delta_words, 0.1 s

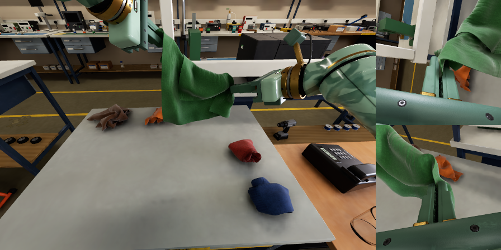R 135 179 370, -61 43 66, 74 2 67, 3. L -67 65 388, 37 54 75, -1 81 -58, 2. Base. Head -3 40. Camera 1271, 0 64 76, 100 0 0

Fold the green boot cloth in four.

R left 8 down 7 near 1 ccw 1 open 1 L left 1 up 3 near 6 tipaway 1 cw 1 tipleft 6 close 2 B500500500
